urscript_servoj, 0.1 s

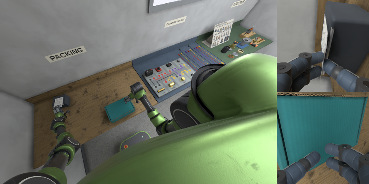R joints -5 -7 113 -2 -96 -86, 448 -105 138, 13 62 -77, -12 78 61, 6, tips 0 -12 146, 12 11 146, -12 11 147. L joints 29 25 41 32 -26 -42, 725 494 82, 98 18 -9, -9 -2 -100, 0, tips 0 7 145, 12 -6 146, -12 -7 146. Torso joints 781. Base. Camera 93 -30 919, 43 -24 -87, -48 -88 0
servoj([-0.0944, -0.1247, 1.9757, -0.0434, -1.6778, -1.4970]) # right
rq_move(242) # right
set_thumb([0.000, -0.012, 0.146]) # right
set_index([0.012, 0.011, 0.146]) # right
set_middle([-0.012, 0.011, 0.147]) # right
servoj([0.5008, 0.4369, 0.7091, 0.5531, -0.4451, -0.7404]) # left
rq_move(255) # left
set_thumb([0.000, 0.007, 0.145]) # left
set_index([0.012, -0.006, 0.146]) # left
set_middle([-0.012, -0.007, 0.146]) # left
set_torso([0.781])
set_base([0.000, 0.000, 0.0000])

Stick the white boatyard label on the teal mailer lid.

servoj([-0.0944, -0.1261, 1.9776, -0.0434, -1.6777, -1.4971]) # right
rq_move(241) # right
set_index([0.012, 0.011, 0.147]) # right
servoj([0.5103, 0.3455, 0.9603, 0.4338, -0.5929, -0.6091]) # left
rq_move(254) # left
set_thumb([0.000, -0.002, 0.141]) # left
set_index([0.012, 0.001, 0.143]) # left
set_middle([-0.012, 0.000, 0.143]) # left
set_base([0.000, 0.000, 0.0001])
